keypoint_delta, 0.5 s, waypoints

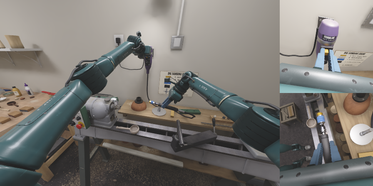R 148 317 487, -50 85 15, 30 1 96, 20. L 49 47 715, 37 34 86, 92 1 -40, 11. Base. Head 18 26. Camera 511, 0 43 90, 100 0 0

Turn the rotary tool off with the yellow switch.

R500500500506499519494499480 L499509501490501504511501496 B500500500
